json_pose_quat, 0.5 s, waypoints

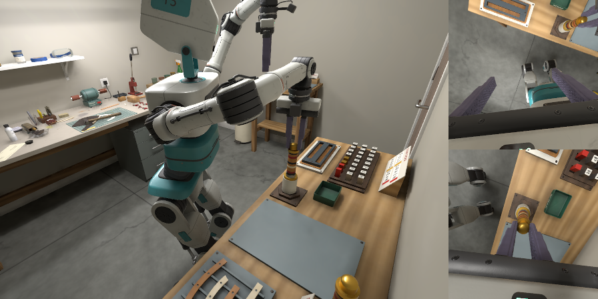R 455 -96 214, 0 0 -100, 97 -26 0, 26. L 336 160 439, 0 0 -100, 0 -100 0, 128. Base. Camera 389 -832 604, -22 85 -49, 97 22 -5
{"right": {"position": [0.455, -0.096, 0.214], "rotation": [0.001, 0.794, 0.608, 0.001], "gripper": 0.026}, "left": {"position": [0.336, 0.160, 0.439], "rotation": [0.001, 1.000, 0.001, 0.000], "gripper": 0.128}, "base": [0.000, 0.000, 0.000]}

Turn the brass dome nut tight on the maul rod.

{"right": {"position": [0.456, -0.096, 0.213], "rotation": [0.001, 0.993, 0.119, 0.001], "gripper": 0.000}, "left": {"position": [0.337, 0.160, 0.439]}}
